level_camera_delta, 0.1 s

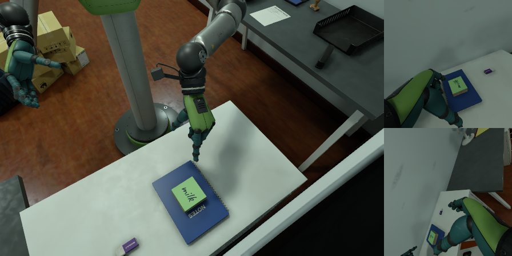R -379 425 419, 84 21 -50, -54 40 -74, 96, tips 15 -12 123, 21 106 124, 4 106 125, -13 107 122, -28 104 102. L -16 543 316, -33 92 -23, -56 1 83, 71, tips 15 12 123, 15 -104 124, 6 -44 74, -10 -40 66, -22 -39 60. Camera 714, 1 83 56, 100 -1 0

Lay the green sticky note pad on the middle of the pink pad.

done
